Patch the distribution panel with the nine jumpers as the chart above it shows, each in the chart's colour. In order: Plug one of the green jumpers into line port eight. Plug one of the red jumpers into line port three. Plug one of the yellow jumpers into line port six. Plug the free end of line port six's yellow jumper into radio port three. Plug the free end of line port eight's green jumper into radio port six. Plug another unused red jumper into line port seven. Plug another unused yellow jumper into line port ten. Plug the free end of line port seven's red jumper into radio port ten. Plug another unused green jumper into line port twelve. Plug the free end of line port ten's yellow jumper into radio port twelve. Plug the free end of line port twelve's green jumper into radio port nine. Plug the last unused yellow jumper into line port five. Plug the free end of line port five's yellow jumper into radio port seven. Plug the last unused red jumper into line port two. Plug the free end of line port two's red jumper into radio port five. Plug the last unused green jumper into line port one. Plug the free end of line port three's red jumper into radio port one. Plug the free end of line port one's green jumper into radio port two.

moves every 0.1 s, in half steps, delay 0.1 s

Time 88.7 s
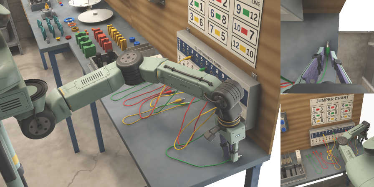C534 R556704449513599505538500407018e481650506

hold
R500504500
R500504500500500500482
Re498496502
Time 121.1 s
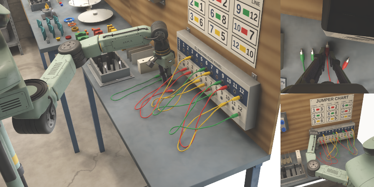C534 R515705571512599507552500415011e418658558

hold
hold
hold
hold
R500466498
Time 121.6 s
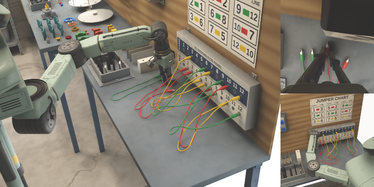C534 R515705571512599507552500415010e418658558

R496428498e502460494
R494394498e503442490
R490388497e503442488
R491386493e507440485
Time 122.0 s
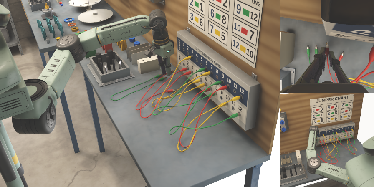C534 R513687571512599507552500415010e419648556

R493388489
R500394474
R510402457
R524422434500506500500e532454475
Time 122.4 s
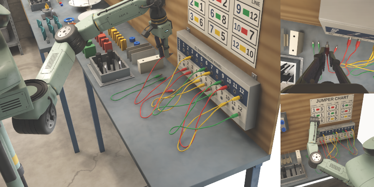C534 R513665565512599507552500415010e422637552

R533444414500510502500e538462473
R542470401500512502500e544476476
R545488399500512500500e546488478
R547496398500512500500e548492476
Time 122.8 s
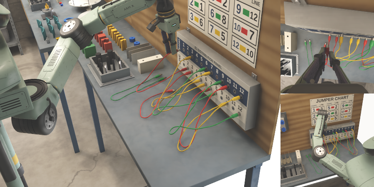C534 R521657546512599506545500411010e431632547

R546500402498510500500e550494474
R545506414498508500500e552496474
R539514437498506500500e542504479
R533524469500504500500e533508487
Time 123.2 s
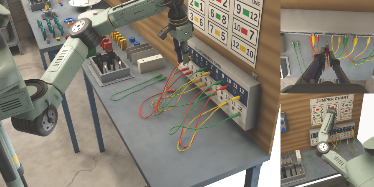C534 R530658529512599505540500408010e441631542

R527532494
R516524503
hold
hold
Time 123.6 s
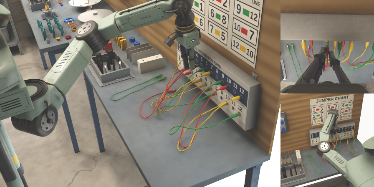C534 R534663528512599505539500408010e444633541

hold
hold
hold
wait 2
R506498502498500502500
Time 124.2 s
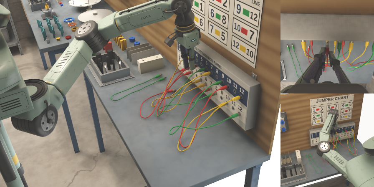C534 R534662528512599505539500408010e444633541

R512498505
R514500505
R512500505
R513500507
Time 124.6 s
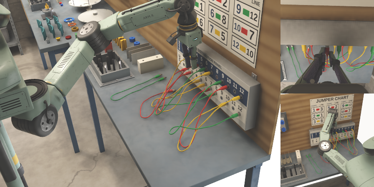C534 R536662529510599504539500408010e446633540

R519502510502500498500
R519504510502500494500
R521504510
hold
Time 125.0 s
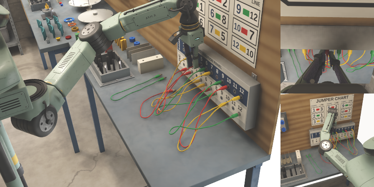C534 R538662529511599504539500408010e448634539

R515504507502498494500
R510502505502498496500
R504500502
R500500502500500498500
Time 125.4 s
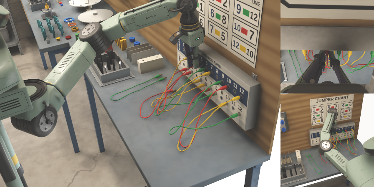C534 R538662529511599505539500408010e448634539

R498500500500500500500
hold
R498498500
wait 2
R498500500500500500510
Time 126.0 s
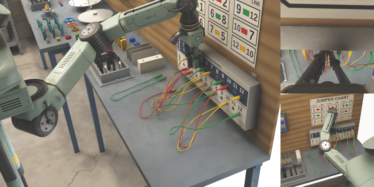C534 R538662529511599505539500408010e447634539

R498500500500500500507
hold
R500500500
R487490507
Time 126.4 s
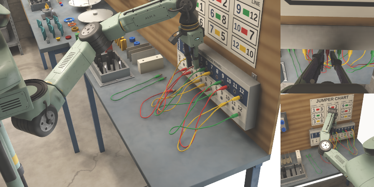C534 R537662529511599505539500408018e447634539

R464472517500498500500e469482511
R446466542500494500500e448480522
R436478569500492500500e437490531
R434496587500492500500e431506536
